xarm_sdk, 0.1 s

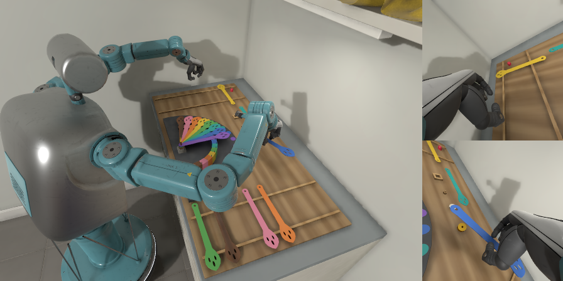R 603 -467 109, 0 -3 -100, 100 -9 1, 6, tips 18 31 106, 18 60 108, 7 43 71. L 757 73 123, 0 0 -100, -100 -1 0, 13, tips 17 -27 106, 17 -67 108, 6 -43 74. Base. Camera -49 -745 719, 56 49 -67, 66 -75 1
right.set_servo_cartesian([603.1, -467.2, 109.1, 179.6, 1.6, 84.8])
right.set_gripper_position(56)
right.move_thumb(17.5, 30.5, 106.2)
right.move_index(18.0, 60.4, 108.2)
right.move_middle(6.6, 43.2, 70.7)
left.set_servo_cartesian([757.0, 73.0, 122.6, 179.9, -0.1, -89.3])
left.set_gripper_position(112)
left.move_thumb(17.3, -27.5, 106.3)
left.move_index(17.2, -66.7, 108.2)
left.move_middle(6.2, -43.5, 73.9)
base.move(0.0, 0.0, 0.0)

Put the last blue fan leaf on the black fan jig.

right.set_servo_cartesian([581.6, -429.2, 112.5, 180.1, 1.1, 94.4])
right.set_gripper_position(47)
right.move_thumb(17.4, 31.1, 105.8)
right.move_index(18.1, 58.8, 107.6)
right.move_middle(6.5, 43.2, 70.6)
left.set_servo_cartesian([757.0, 72.9, 122.6, 180.0, 0.0, -89.3])
left.set_gripper_position(114)
left.move_thumb(17.5, -27.6, 106.9)
left.move_index(17.0, -66.7, 108.1)
left.move_middle(6.2, -43.6, 73.3)
base.move(-0.1, -0.1, 0.0)
